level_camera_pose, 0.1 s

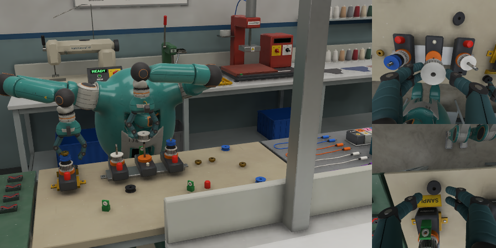R -454 627 1451, 0 100 0, 96 0 29, 45, tips 0 -32 146, 12 31 147, -12 31 147. L -167 529 1427, 0 100 -1, -96 -1 -29, 39, tips 0 28 145, 12 -28 146, -12 -28 146. Base. Camera 688, 0 33 95, 100 1 0
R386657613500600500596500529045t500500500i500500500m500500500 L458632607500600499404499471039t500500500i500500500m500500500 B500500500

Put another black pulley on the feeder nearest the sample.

R386662613500600500596500529045 L458633607500600499404499471025t500484495i500513497m500512497
